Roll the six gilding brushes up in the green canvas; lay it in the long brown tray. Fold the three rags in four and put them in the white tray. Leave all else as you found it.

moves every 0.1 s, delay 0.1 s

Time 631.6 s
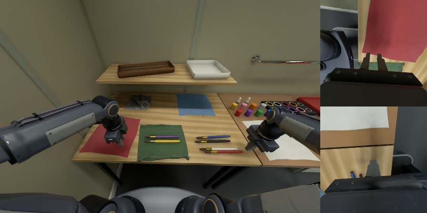C543 R611634313500600500500500400000e578540251 L452623318500600500501500600021e419540251 E500542

R499505498
R499506498
R499506498
R499506499
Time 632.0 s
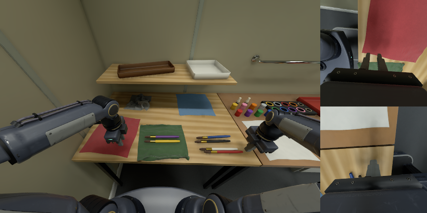C543 R611637312500600500500500400000e578540252 L452623318500600500501500600021e419540251 E500542

R497505499
R496504499
R495501499
R494500499
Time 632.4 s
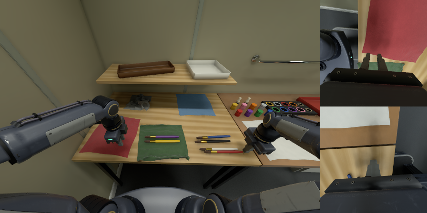C543 R610639312500600500500500400000e578540252 L452623318500600500501500600021e419540251 E500542

R493499500
R493499500
R492499499
R492499499
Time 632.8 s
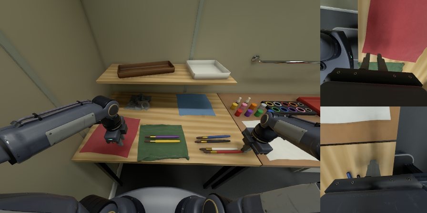C543 R607639312500600500499500400000e578540251 L452623318500600500501500600021e419540251 E500542

R493500499
R495500499
R497499499
R499498500
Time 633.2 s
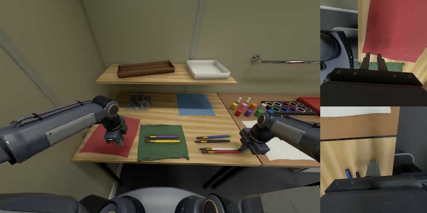C543 R604639312500600500500500400000e578540250 L452623318500600500501500600021e419540251 E500542

R500496500
R501493499
R500491499
R499491500
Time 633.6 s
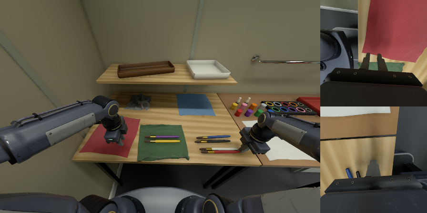C543 R604638312500600500500500400000e578540250 L452623318500600500501500600021e419540251 E500542

R498493500
R498494500
hold
R499498499
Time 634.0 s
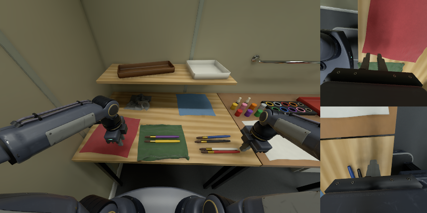C543 R604634313500600500500500400000e577540248 L452623318500600500501500600021e419540251 E500542

hold
hold
R493497500500500500540
R485495500
R481495500
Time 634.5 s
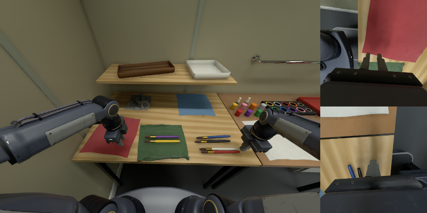C543 R602633313500600500500500400000e577540246 L452623318500600500501500600021e419540251 E500542

R480496499
R480498499
R481499499
R482500500
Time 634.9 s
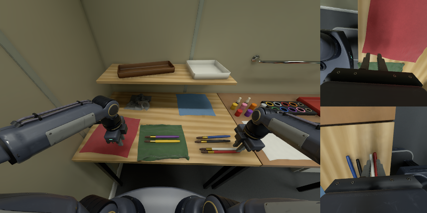C543 R594632313500600500500500400030e577540244 L452623318500600500501500600021e419540251 E500542

R483501500
R484502500
R486502499
R488503499
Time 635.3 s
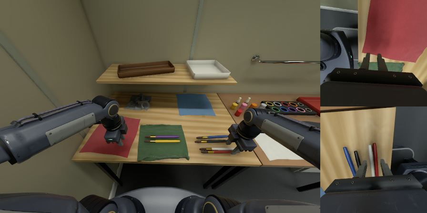C543 R586633313500600500500500400040e577540243 L452623318500600500501500600021e419540251 E500542

R492503500
R494502500
R496501499
R498500499
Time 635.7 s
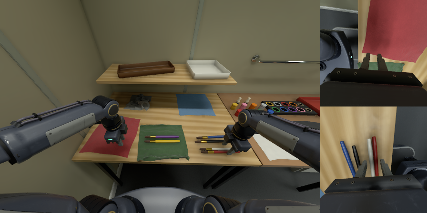C543 R583634313500600500500500400040e577540243 L452623318500600500501500600021e419540251 E500542

hold
hold
R500501499500500500495
R500502499
R500504499
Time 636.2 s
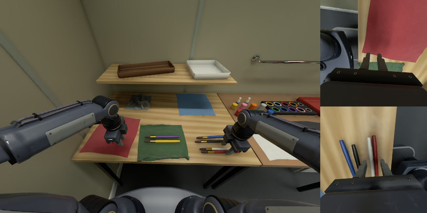C543 R583635313500600500500500400040e577540244 L452623318500600500501500600021e419540251 E500542

R500505499
R500506499
R500506499
R500505499
